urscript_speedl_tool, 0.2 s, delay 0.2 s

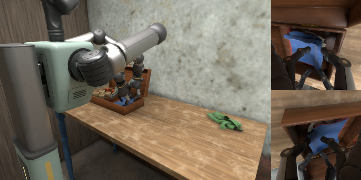R -90 447 1086, 6 89 44, -79 -23 57, 24, tips 0 -22 145, 23 102 129, 0 20 147, -23 101 131. L -28 444 1161, -19 97 17, 73 26 -64, 24, tips 0 22 145, 23 -103 129, 0 -20 146, -23 -98 133. Base. Camera 520, -1 32 95, 100 2 0

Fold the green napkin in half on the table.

speedl(in_tool([-0.015, -0.019, -0.041, 0.14, 0.01, -0.03]), a=5) # right
rq_move(206) # right
set_thumb([0.000, 0.000, 0.000]) # right
set_index([0.000, 0.000, 0.000]) # right
set_middle([0.000, 0.000, 0.000]) # right
set_ring([0.000, 0.000, 0.000]) # right
speedl(in_tool([0.000, 0.018, -0.039, -0.14, 0.00, 0.00]), a=5) # left
rq_move(207) # left
set_thumb([0.000, 0.000, 0.000]) # left
set_index([0.000, 0.000, 0.000]) # left
set_middle([0.000, 0.000, 0.000]) # left
set_ring([0.000, 0.000, 0.000]) # left
set_base([0.000, 0.000, 0.00])
